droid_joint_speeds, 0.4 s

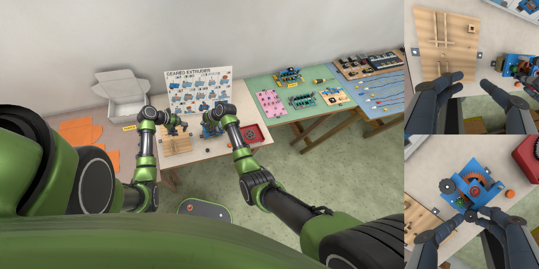R joints -27 20 71 31 -68 123, 547 67 117, -1 -4 -100, -22 -98 4, 25, tips 0 -22 145, 12 21 147, -12 18 146. L joints 19 -1 97 53 -87 99, 492 232 137, 11 -22 -97, 43 -87 24, 29, tips 0 24 145, 12 -23 146, -12 -23 146. Torso joints 826. Base. Head 13 63. Camera 95 15 962, 44 10 -89, 22 -98 0

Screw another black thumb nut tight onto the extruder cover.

[0.01, 0.43, -0.68, 0.01, -1.02, -1.79, 0.79, 0.000, 0.000, 0.003, 0.000, 0.000, 0.000, 0.000, 0.003, 0.000, 0.00, 0.00, 0.00, 0.00, 0.00, 0.00, 0.77, 0.000, 0.000, 0.000, 0.000, 0.000, 0.000, 0.000, 0.000, 0.000, 0.000, 0.000, 0.000, 0.000, 0.00, 0.00]
